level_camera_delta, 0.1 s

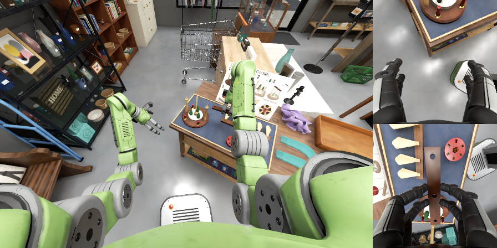R 237 549 477, 1 100 0, -42 0 -91, 19, tips 18 -19 146, 18 16 146, -18 17 146, -18 -19 146. L -193 615 438, 39 89 23, 56 -3 -83, 126, tips 18 74 147, 18 -74 147, -18 -74 147, -18 74 147. Base. Camera 744, 0 82 57, 100 0 0

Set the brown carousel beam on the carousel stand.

R458472522500503500486t500528486i500461477m500463478r500538478 L500501500 B500500500
